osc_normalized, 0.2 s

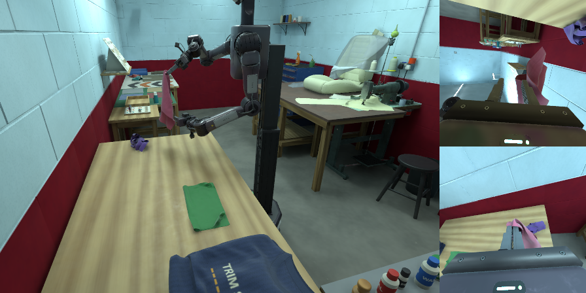R 500 -14 1255, 72 42 -55, 35 -91 -24, 2. L 457 4 985, 52 -85 -6, 85 52 0, 38. Base. Camera 267 1471 1463, -4 -91 -42, -100 4 0

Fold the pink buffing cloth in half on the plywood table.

[0.000, 0.000, 0.000, 0.000, 0.000, 0.000, 0.97, 0.061, -0.065, -0.001, -0.025, -0.002, -0.039, 0.31, 0.000, 0.000, 0.000]
